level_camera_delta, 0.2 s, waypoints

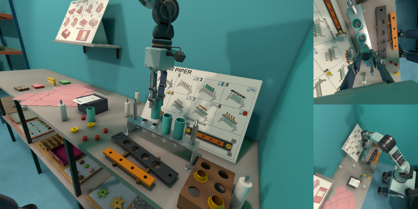R 15 187 478, 0 100 0, -58 0 -82, 34. Base. Camera 1165, 3 39 92, 100 -8 0

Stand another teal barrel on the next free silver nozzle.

R502518498500498500497 B500500501
